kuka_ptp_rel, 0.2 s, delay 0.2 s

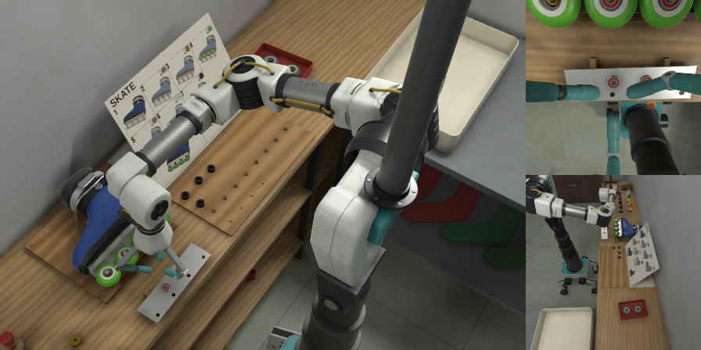R joints 74 5 -93 88 -107 85 24, 397 148 87, 0 0 -100, -51 -86 0, 32, tips 0 -22 167, 19 11 168, -19 11 168. Torso joints 444. Base. Camera -178 689 1487, 30 -52 -80, -84 -55 4

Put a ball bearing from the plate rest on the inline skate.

PTP_REL {A1 -0.24, A2 -0.13, A3 -0.20, A4 0.02, A5 -0.24, A6 -0.17, A7 0.23}
GRIP(32.2)
